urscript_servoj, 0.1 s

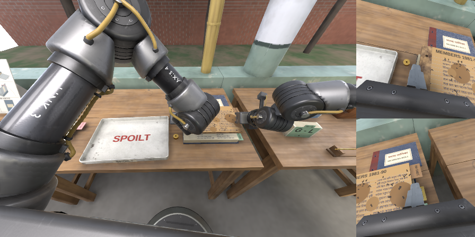R joints 112 40 -118 131 -62 -42 -11, 565 -246 94, 73 6 -68, 10 -99 2, 0. L joints 122 -14 -123 116 -75 -21 46, 535 29 95, 72 11 -68, 13 -99 -2, 0. Torso joints 625. Base. Head 6 46. Camera 131 8 502, 69 7 -72, 10 -99 0
servoj([1.9595, 0.6985, -2.0545, 2.2839, -1.0870, -0.7330, -0.2004]) # right
rq_move(255) # right
servoj([2.1239, -0.2478, -2.1437, 2.0276, -1.3077, -0.3725, 0.8076]) # left
rq_move(255) # left
set_torso([0.625])
set_base([0.000, 0.000, 0.0000])
set_head([0.1005, 0.7991])

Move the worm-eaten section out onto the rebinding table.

servoj([1.9503, 0.6554, -2.0392, 2.2595, -1.0779, -0.7254, -0.1845]) # right
servoj([2.1194, -0.2076, -2.1512, 2.0409, -1.2850, -0.4087, 0.7815]) # left
rq_move(254) # left
set_base([0.000, 0.000, -0.0001])
